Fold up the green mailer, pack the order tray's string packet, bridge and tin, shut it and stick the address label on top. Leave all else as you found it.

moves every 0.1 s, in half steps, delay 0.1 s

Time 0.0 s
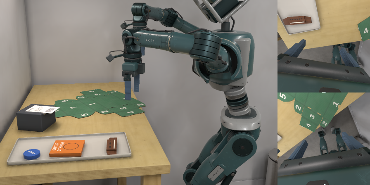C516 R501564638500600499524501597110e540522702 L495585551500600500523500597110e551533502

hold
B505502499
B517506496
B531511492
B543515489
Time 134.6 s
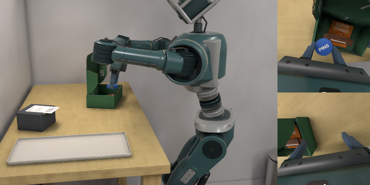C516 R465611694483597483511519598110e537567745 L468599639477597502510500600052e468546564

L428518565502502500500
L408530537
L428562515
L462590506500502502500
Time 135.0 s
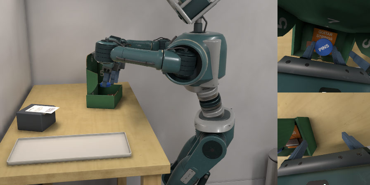C516 R465611694483597483511519598110e537567745 L455603654477597502511500599052e468549578

L484578502
L494546500
L498520498
L498506498500500500515
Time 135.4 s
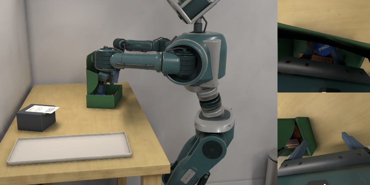C516 R465611694484597483511519598110e537567745 L450618655476597503512500599052e467557579

hold
hold
hold
hold
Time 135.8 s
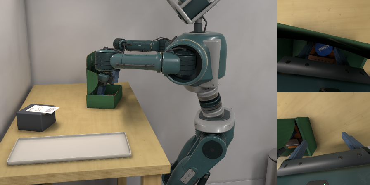C516 R465611694483597483511519598110e537567745 L450619655476597503512500599067e467558579

hold
hold
hold
L500500498
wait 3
L502476500
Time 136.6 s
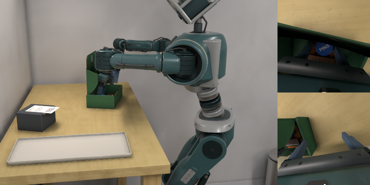C516 R465611694483597483511519598110e537567745 L450619654476597503512500599067e467558579

L502450500
L502438500
L508438498500496500473
L536426490502478498500
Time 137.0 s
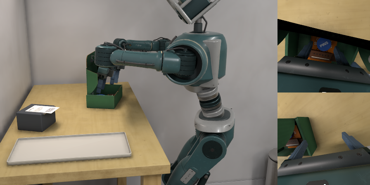C516 R465611694483597483511519598110e537567745 L451608654476597503511500599067e467553578

L560412482506456494500
L556404480508442494500
L538402480508434492500
L512400484508426490500e514440498
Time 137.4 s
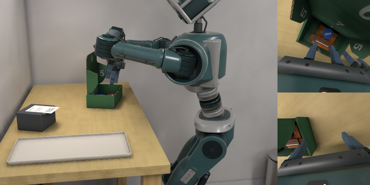C516 R465611694483597483511519598110e537567745 L462588651479598500477495597040e468544577

L488400486510418490500e520426498
L480400488510416490500e524428498
L476404490510418492500e530430502
L462416494510420492500e528444508
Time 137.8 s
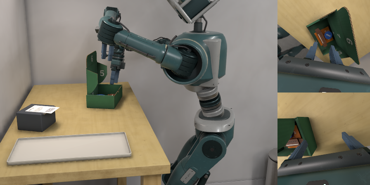C516 R465611694483597483511519598110e537567745 L460566647489599498425493565040e473529576

L446436498510424492500e518468518
L424484503508436492500
L412522507504454496500
L440528506502476498500
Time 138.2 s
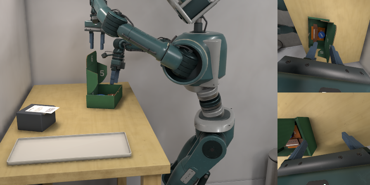C516 R465611694483597483511519598110e537567745 L447556647496600500402496518040e476522580

L480512504
L498502500500500502500
L498502500
hold
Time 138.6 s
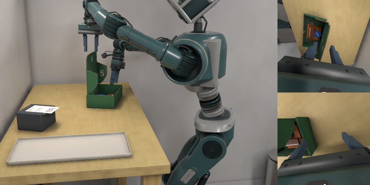C516 R465611694483597483511519598110e537567745 L442558648496600501401496511040e476524583

hold
L500502502
L498502502
L498502502
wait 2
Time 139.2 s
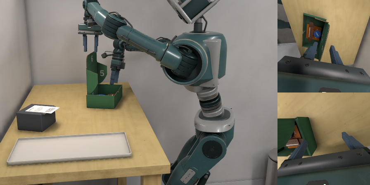C516 R465611694483597483511519598110e537567745 L442559648496600501401496511040e476525583

R502514502 L496528504500502500490
R502516502 L494550508500502498476
L494542506
L496520504500500500471
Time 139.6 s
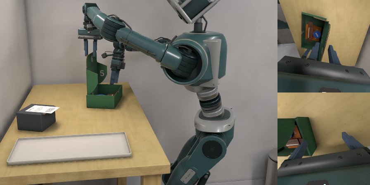C516 R465611694483597482511520597110e537567745 L441565649497600500401497512025e474527583

L498508500
hold
hold
L500502500500500504500
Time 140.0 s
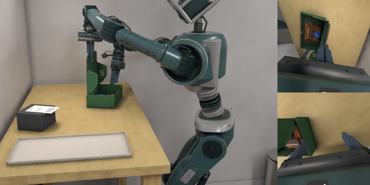C516 R465611694483597482511520597110e537567745 L441567649496600500401496512002e474528583

L504502500504500526500
L512504500506502550500
L516506498508502564500
L516510498509502574500
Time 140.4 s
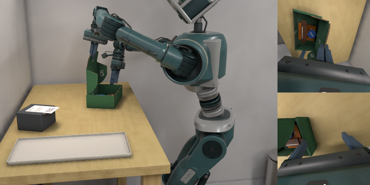C516 R465611694483597482511520597110e537567745 L443567649471596504405471511002e474525576

L516514498509502582500
L516518498509502586500
L514520498509502586500
L510522500509500584500
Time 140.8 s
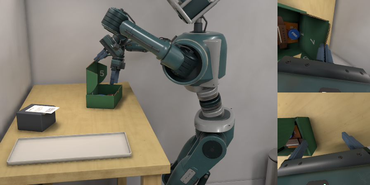C516 R465611694483597482511520597110e537567745 L448570648420560510441420507002e478518571

L508524502507500574510
L506526502504500542500
L504532502500500510514
L498536500
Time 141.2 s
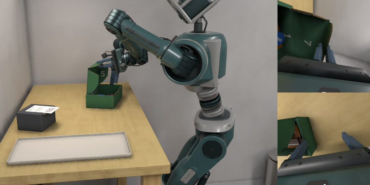C516 R465611694483597482511520597110e537567745 L450575648403520513480402501018e478520586

L496536500498498498504e496514518
L496532500
L494526500
hold
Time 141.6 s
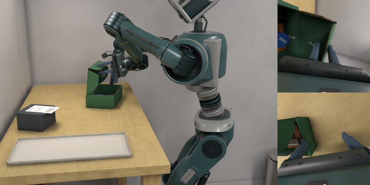C516 R465611694483597482511520597110e537567745 L450580648403519513481402501027e478523589

L500506500496498492507
L514492498494498478500
L526472494494498462506
L530448494492498448500
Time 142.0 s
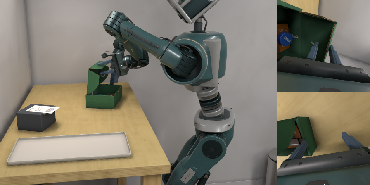C516 R465611694483597482511520597110e537567745 L452579648405530512471404503039e478522587

L528438496492500448500
L518462500496500470500
L504490500498500490500
hold
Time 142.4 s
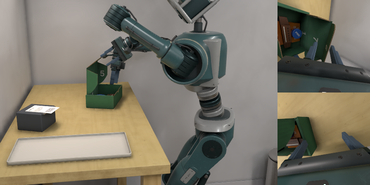C516 R465611694483597482511520597110e537567745 L458570647418556510445417506041e479515575

hold
L486482514502504482500
L474462526506508464500
L470452528508510458500
